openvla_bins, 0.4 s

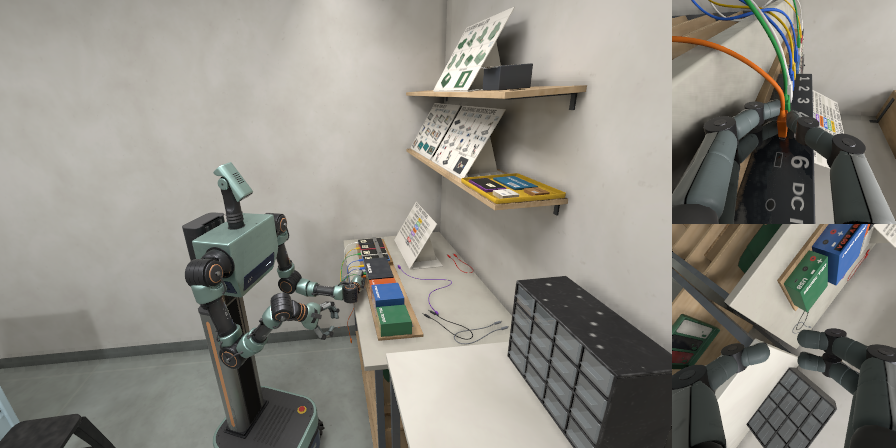R -2 357 1263, 74 37 56, 20 -92 35, 24, tips 0 -21 130, 12 20 131, -12 20 131. L 138 281 1864, 30 -21 93, 4 -97 -23, 2, tips 0 9 145, 12 -9 146, -12 -11 147. Base. Camera 1800, -8 -93 -35

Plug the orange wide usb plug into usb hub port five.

128 128 128 128 128 128 49 128 128 128 128 128 128 128 128 128 131 128 128 133 128 128 0 128 128 128 128 128 128 128 128 128 128 128 128
